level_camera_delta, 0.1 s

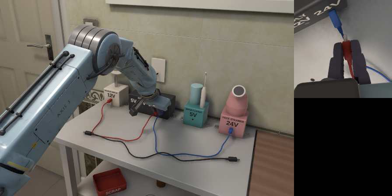R 46 454 868, 29 89 36, 78 0 -63, 12. Base. Camera 522, 1 42 91, 100 -2 0

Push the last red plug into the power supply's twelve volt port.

R496501506500496501488 B500500500
